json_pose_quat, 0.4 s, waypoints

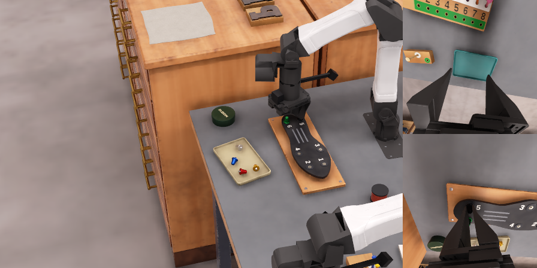R 286 -377 833, 1 -1 -100, -36 93 -1, 12. L 396 294 889, 1 -4 -100, -4 100 -4, 75. Camera 725 1032 2048, -8 -75 -66, -99 16 -6
{"right": {"position": [0.286, -0.377, 0.833], "rotation": [0.003, -0.183, 0.983, -0.004], "gripper": 0.012}, "left": {"position": [0.396, 0.294, 0.889], "rotation": [0.002, -0.020, 1.000, -0.020], "gripper": 0.075}}

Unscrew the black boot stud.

{"right": {"rotation": [0.000, -0.572, 0.820, -0.006], "gripper": 0.002}}
